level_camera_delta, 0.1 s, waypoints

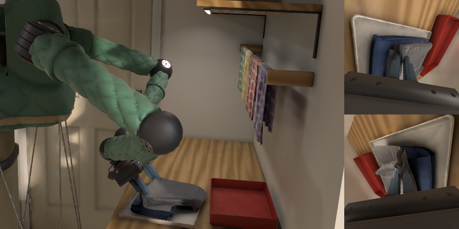R -74 653 1429, 64 76 -14, -74 65 17, 7. L -40 653 1583, 64 76 -14, 74 -65 -17, 9. Base. Camera 1529, 1 23 97, 100 -5 0

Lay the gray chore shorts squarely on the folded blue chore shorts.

R491507503500500501497 L491507502500500501496 B500500500
